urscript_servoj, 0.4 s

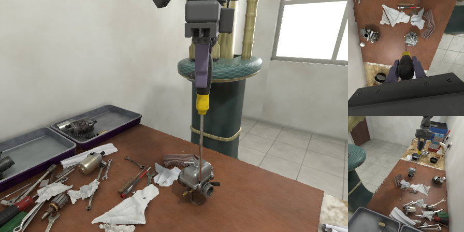R joints -38 48 -18 59 13 75 90, 594 309 345, 0 -2 -100, -92 -39 1, 33. Torso joints 724. Camera 923 502 437, -71 -57 -41, -62 79 -3
servoj([-0.6714, 0.8382, -0.3105, 1.0368, 0.2185, 1.3090, 1.5701])
rq_move(178)
set_torso([0.724])

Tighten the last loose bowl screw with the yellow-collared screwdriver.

servoj([-0.7334, 0.8424, -0.4405, 1.0626, 0.3180, 1.3135, 2.1191])
rq_move(201)
